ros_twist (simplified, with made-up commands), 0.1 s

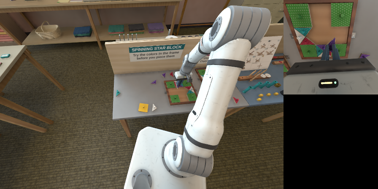R 560 21 79, 0 1 -100, -42 91 1, 9. Base. Camera -9 168 736, 52 14 -84, 25 -97 0

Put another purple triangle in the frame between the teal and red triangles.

twist: {linear: {x: 0.025, y: -0.200, z: -0.038}, angular: {x: -0.02, y: -0.01, z: 0.09}}
gripper: {position: 0.000}
cmd_vel: {linear: {x: 0.000, y: 0.000}, angular: {z: 0.00}}
